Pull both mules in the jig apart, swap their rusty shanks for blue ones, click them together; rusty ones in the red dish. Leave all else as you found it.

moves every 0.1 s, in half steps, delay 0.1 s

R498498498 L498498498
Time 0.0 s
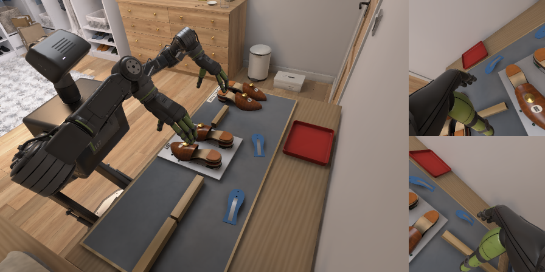C544 R471625377500600500594500467096t515488623i521606624m504606625r487607622l472604602e414594318 L496640464499600500405500532096t515512623i521394624m504394625r487393622l472396602e446635528

B500503499
B501511496
B503523492
L500500506 B505534489
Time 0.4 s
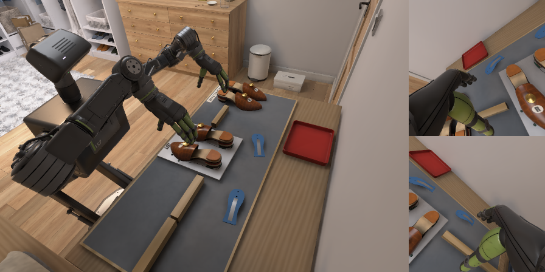C544 R471625378500600500594500466096t515488623i521606624m504606625r487607622l472604602e414594320 L497640465500600500406500533096t515512623i521394624m504394625r487393622l472396602e447635530

B506543486
B507549484
B508553482
B508556481
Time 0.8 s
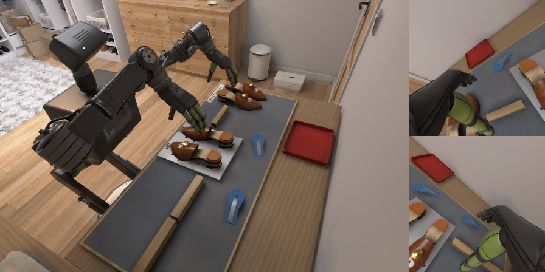C544 R480625394500600500592500462096t515488623i521606624m504606625r487607622l472604602e420594338 L511640479499600500407500538096t515512623i521394624m504394625r487393622l472396602e464635546

B508556481
B508553483
R496498498 B507548485
B506541486
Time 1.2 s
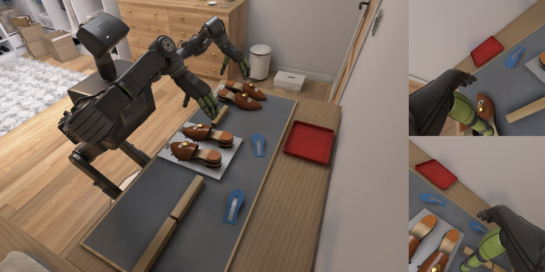C544 R489625408500600499590500457096t515488623i521606624m504606625r487607622l472604602e425594352 L523640492499600499409500542096t515512623i521394624m504394625r487393622l472396602e478635558

B504532489
B503522493
B501511497
hold
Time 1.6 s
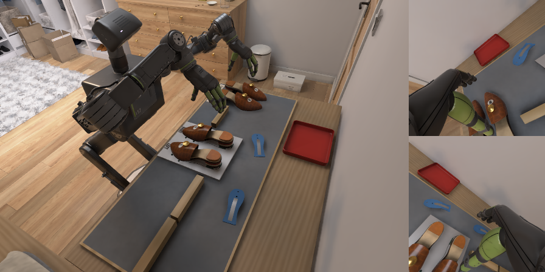C544 R495625415500600500589500454096t515488623i521606624m504606625r487607622l472604602e430594364 L531640498499600500411500545096t515512623i521394624m504394625r487393622l472396602e490635568

hold
hold
hold
hold
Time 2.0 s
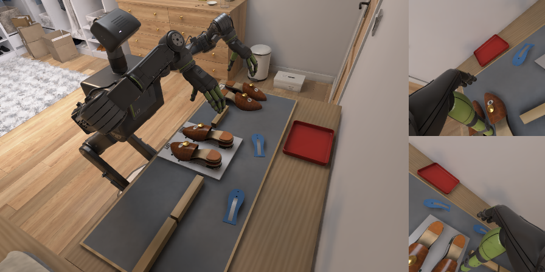C544 R494625414500600500589500455096t515488623i521606624m504606625r487607622l472604602e430594364 L531640497500600500411500545096t515512623i521394624m504394625r487393622l472396602e490635568

hold
hold
hold
R496496498 L496494498
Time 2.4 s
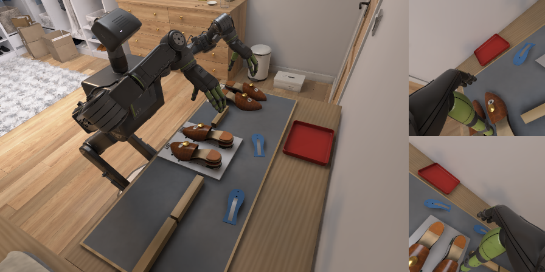C544 R494625415500600500589500455096t515488623i521606624m504606625r487607622l472604602e430594364 L531640498499600500410500545096t515512623i521394624m504394625r487393622l472396602e490635568

R498484500e502486502 L498484500e498486502
R498468500e502468502 L498468500e498470502
R498456500e500456502 L498456500e498458502
R496456498e500456502 L496454498e500456500
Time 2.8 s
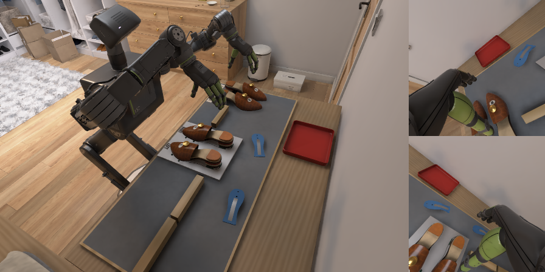C544 R494619415500600500589500455096t515488623i521606624m504606625r487607622l472604602e430588364 L531634498499600500411500545096t515512623i521394624m504394625r487393622l472396602e490629568

R496462498e502462500 L496460498e498460502
R496476498e502476500 L498474498e498474502
hold
R498498500
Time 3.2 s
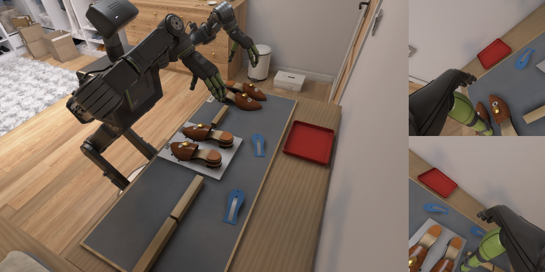C544 R494614415500600500589500455096t515488623i521606624m504606625r487607622l472604602e430583364 L531629498499600500411500545096t515512623i521394624m504394625r487393622l472396602e490624568

hold
hold
hold
hold
R498502504506500500500
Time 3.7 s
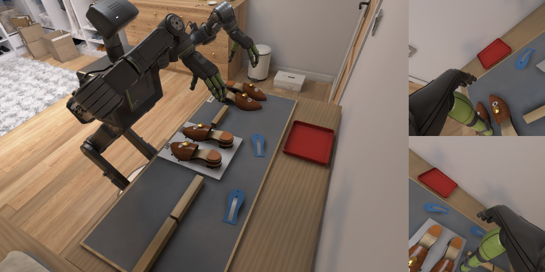C544 R494614415500600500589500455096t515488623i521606624m504606625r487607622l472604602e430583364 L531629498499600500411500545096t515512623i521394624m504394625r487393622l472396602e490624568

R501510512514502501500
R503516524522504505500
R506522534532504508500e514518497
R508526546543506510500e514524493
